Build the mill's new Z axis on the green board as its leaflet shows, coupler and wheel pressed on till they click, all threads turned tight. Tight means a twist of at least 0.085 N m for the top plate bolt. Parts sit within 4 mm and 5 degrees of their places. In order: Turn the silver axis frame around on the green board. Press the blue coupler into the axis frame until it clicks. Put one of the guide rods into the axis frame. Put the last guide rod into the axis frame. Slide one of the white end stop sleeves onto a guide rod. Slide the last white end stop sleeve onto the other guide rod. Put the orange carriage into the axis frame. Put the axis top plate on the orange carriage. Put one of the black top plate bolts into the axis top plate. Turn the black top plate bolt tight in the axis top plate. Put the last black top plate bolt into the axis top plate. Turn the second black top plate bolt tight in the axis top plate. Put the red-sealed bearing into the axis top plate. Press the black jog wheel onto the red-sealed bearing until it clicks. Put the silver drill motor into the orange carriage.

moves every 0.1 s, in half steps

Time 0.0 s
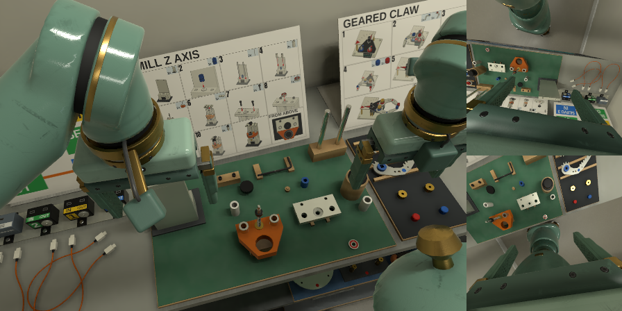C555 R554610312500600500599500513110e625568304 L473592296500600500401500487110e424563250

L501500498
R501494498 L501494498
R500482496e501484494 L500482496e505478489
R501464494502500501500e499468488 L501466494502500501500e508454477
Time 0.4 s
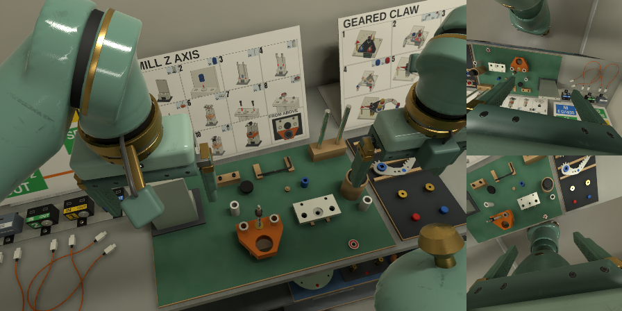C555 R554608312500600500599500513110e625567303 L473590296500600500401500487110e424561249

R501450494e499454484 L503452493e510444478
R503444495e498450481 L505438485504500500500e510446478
R500448500e497450483 L504436482504500500500e507450475
R500452500e497452483 L503436479506500501500e505448471
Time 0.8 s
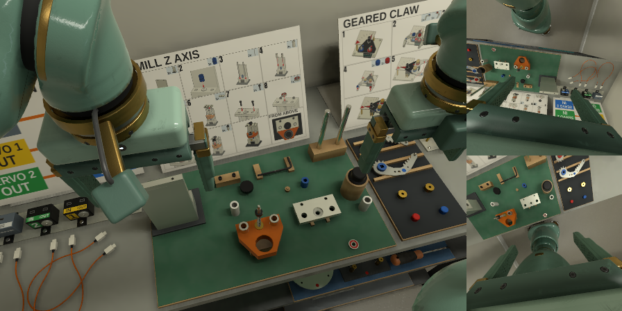C555 R554596311500600500599500513110e624557299 L474577292500600503401500487110e426549243

R501454498e496452485 L501440478506500501500e504450473
R500454500e496452485 L501440478506500501500e503450475
R499454502e496452485 L503440479504500500500e503450475
R499454502e497454488 L503440479504500502500e505448476
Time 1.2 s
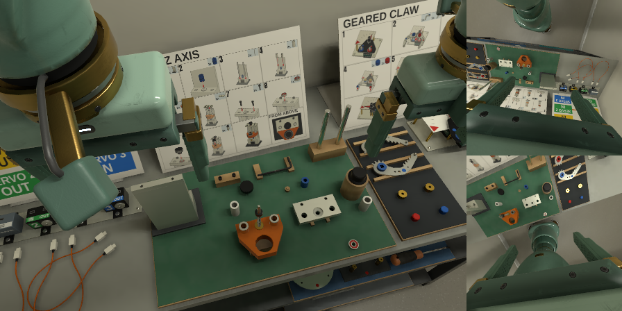C555 R554587311500600500599500513110e624546296 L474565288500600507401500487110e427538238

R502456501e497456488 L502444481504500502500e504450478
R502466501e498458490 L502456486504500502500e500456482
R499482502e498472495 L502474492e498472490
R499496502498500499500e498490499 L500490496
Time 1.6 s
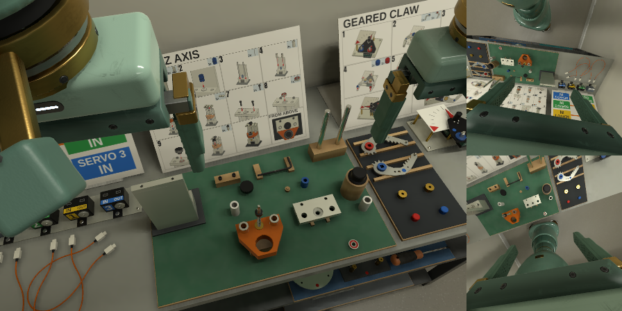C555 R554581312500600500599500513110e623538294 L474557285498600509401500487110e427529235

Re497500501
hold
hold
hold
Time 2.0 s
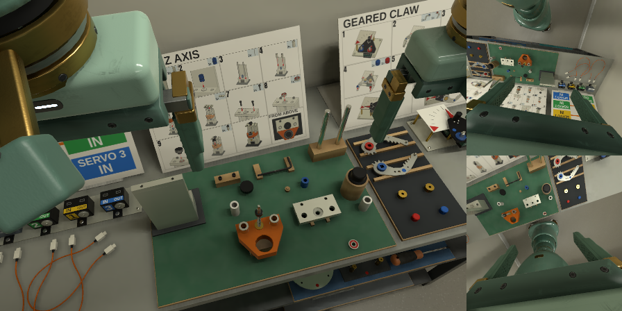C555 R554581312501600499599500513110e623538294 L474557286499600509401500487110e427529234

B500497499
R500498500 B501488495
B503474489
B504460483
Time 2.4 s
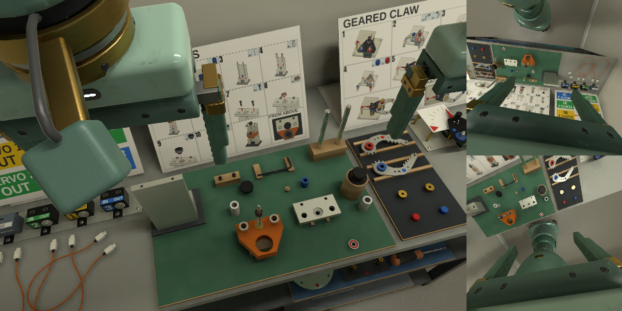C555 R562581313501600500599499511110e630538294 L482557288499600509401500489110e432529237

B504452479
B504448477
B504450478
B504456482
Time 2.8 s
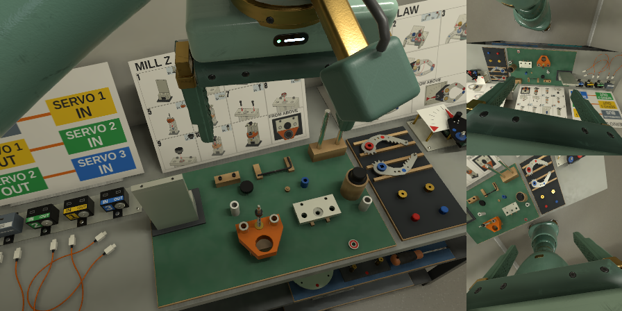C555 R588581316500600499600500505110e655538293 L506557296499600509400500495110e455529248

B503467486
B502482492
L492500497501500498500
hold
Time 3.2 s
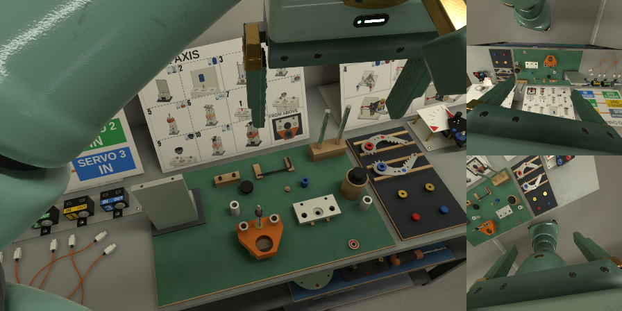C555 R600581317500600499600500503110e666538292 L518557299499600509400499498110e465529253

hold
hold
hold
E510499
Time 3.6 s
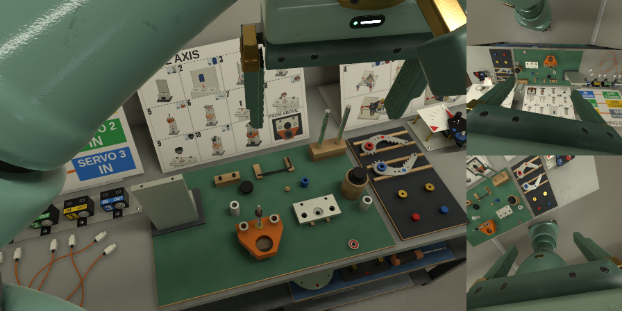C555 R600581317500600499600500503110e666538292 L517557299500600509400500498110e464529253

E535497
E567494
E590492
E593492
